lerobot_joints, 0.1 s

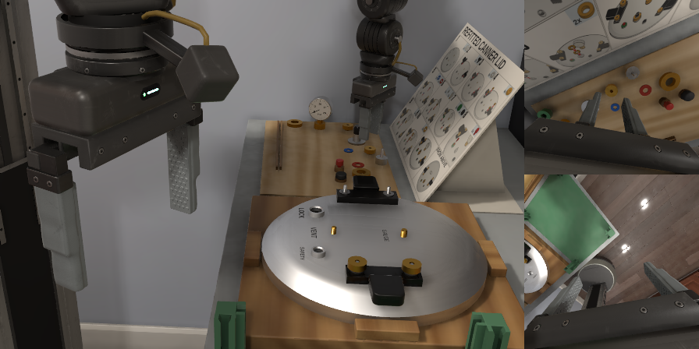R joints 100 44 -113 105 -72 3 150, 503 -329 335, 0 0 -100, 0 -100 0, 110. L joints 56 67 -114 73 -33 2 -88, 338 612 62, 0 0 -100, -15 -99 0, 37. Torso joints 946. Base. Camera 777 -625 567, -45 78 -43, 86 50 2
{"right_j1.pos": 100.0, "right_j2.pos": 44.0, "right_j3.pos": -113.4, "right_j4.pos": 105.3, "right_j5.pos": -72.3, "right_j6.pos": 2.7, "right_j7.pos": 150.3, "right_grip.pos": 100, "left_j1.pos": 55.5, "left_j2.pos": 66.7, "left_j3.pos": -113.8, "left_j4.pos": 72.8, "left_j5.pos": -33.2, "left_j6.pos": 1.7, "left_j7.pos": -88.4, "left_grip.pos": 34, "t1.pos": 946.3, "forward.pos": 0.0, "left.pos": 0.0, "turn_left.pos": 0.0}

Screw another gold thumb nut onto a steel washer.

{"right_j1.pos": 100.0, "right_j2.pos": 44.0, "right_j3.pos": -113.4, "right_j4.pos": 105.3, "right_j5.pos": -72.3, "right_j6.pos": 2.7, "right_j7.pos": 150.3, "right_grip.pos": 100, "left_j1.pos": 55.2, "left_j2.pos": 66.4, "left_j3.pos": -113.8, "left_j4.pos": 72.5, "left_j5.pos": -32.9, "left_j6.pos": 1.6, "left_j7.pos": -88.3, "left_grip.pos": 34, "t1.pos": 946.3, "forward.pos": 0.1, "left.pos": 0.1, "turn_left.pos": 0.0}
